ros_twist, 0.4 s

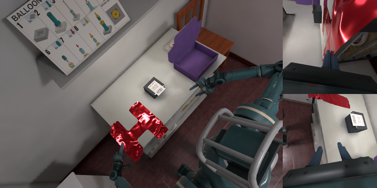R 410 -291 110, 46 45 -76, 85 0 52, 50. L 564 308 12, 59 -77 -23, 0 29 -96, 2. Base. Camera 140 194 1247, 43 -19 -88, -70 -68 -20

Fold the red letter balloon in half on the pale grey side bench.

right_twist: {linear: {x: 0.000, y: 0.000, z: 0.000}, angular: {x: 0.00, y: 0.00, z: 0.00}}
right_gripper: {position: 0.050}
left_twist: {linear: {x: -0.002, y: -0.024, z: 0.094}, angular: {x: 0.38, y: -0.02, z: 0.00}}
left_gripper: {position: 0.000}
cmd_vel: {linear: {x: 0.000, y: 0.000}, angular: {z: 0.000}}
